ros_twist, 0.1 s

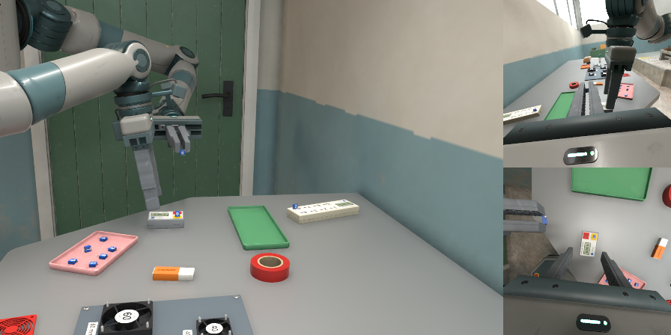R 538 104 58, 13 11 -99, 62 -79 0, 70. L 535 199 144, 70 -70 -11, -71 -71 1, 9. Camera 1075 -509 332, -45 86 -25, 88 47 4

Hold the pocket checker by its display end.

right_twist: {linear: {x: 0.000, y: -0.011, z: 0.000}, angular: {x: 0.00, y: 0.00, z: 0.00}}
right_gripper: {position: 0.070}
left_twist: {linear: {x: -0.008, y: -0.008, z: -0.005}, angular: {x: 0.00, y: 0.00, z: 0.00}}
left_gripper: {position: 0.000}
